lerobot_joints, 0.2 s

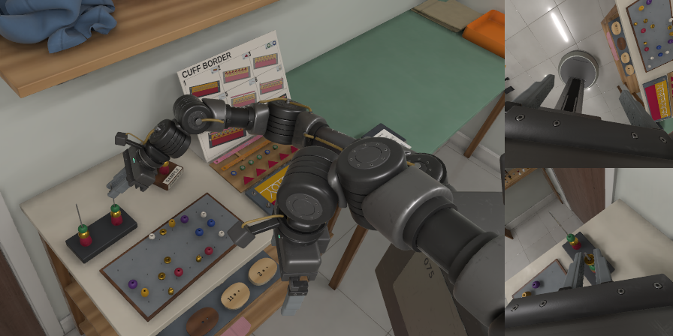R joints 61 54 -49 76 -55 -17 -101, 712 -461 158, 69 16 -71, 22 -98 -1, 18. L joints 156 -7 -116 95 -41 61 -154, 382 -56 446, 0 0 -100, 0 -100 0, 110. Torso joints 753. Base. Camera 536 291 1060, -15 -67 -73, -99 9 12
{"right_j1.pos": 61.1, "right_j2.pos": 54.2, "right_j3.pos": -49.1, "right_j4.pos": 75.5, "right_j5.pos": -54.8, "right_j6.pos": -17.1, "right_j7.pos": -101.0, "right_grip.pos": 16, "left_j1.pos": 155.6, "left_j2.pos": -7.5, "left_j3.pos": -116.0, "left_j4.pos": 95.3, "left_j5.pos": -40.8, "left_j6.pos": 60.8, "left_j7.pos": -154.2, "left_grip.pos": 100, "t1.pos": 753.1, "forward.pos": 0.0, "left.pos": 0.0, "turn_left.pos": 0.0}

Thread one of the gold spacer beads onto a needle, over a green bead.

{"right_j1.pos": 57.5, "right_j2.pos": 53.7, "right_j3.pos": -49.9, "right_j4.pos": 74.4, "right_j5.pos": -50.0, "right_j6.pos": -16.7, "right_j7.pos": -103.4, "right_grip.pos": 11, "left_j1.pos": 155.7, "left_j2.pos": -7.5, "left_j3.pos": -115.9, "left_j4.pos": 95.3, "left_j5.pos": -40.8, "left_j6.pos": 60.8, "left_j7.pos": -154.2, "left_grip.pos": 100, "t1.pos": 753.1, "forward.pos": 0.2, "left.pos": -0.1, "turn_left.pos": 0.0}
